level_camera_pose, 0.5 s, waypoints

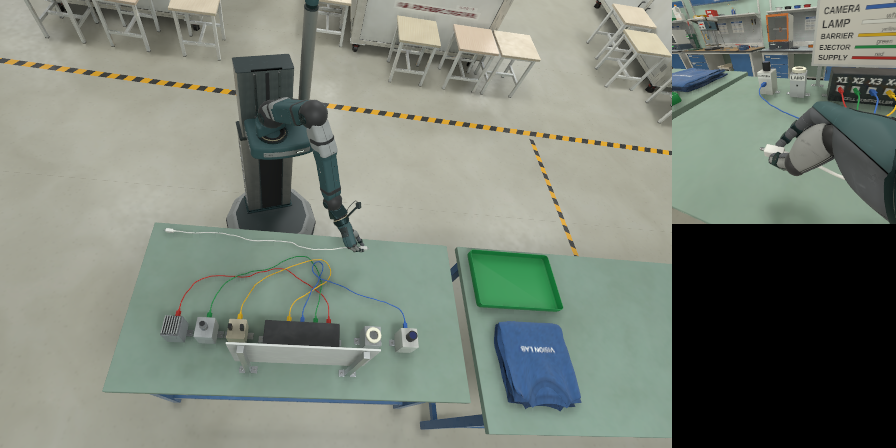R 296 1341 691, 68 74 -5, -8 0 -100, 2, tips 16 34 124, 17 58 125, 7 44 63. Base. Camera 2248, 12 85 51, 99 -14 0
R574835423568574495492500400002t500500500i500500500m500500500 B500500500

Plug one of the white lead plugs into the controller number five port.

R574835423568573495492500400000t502515495i501485494
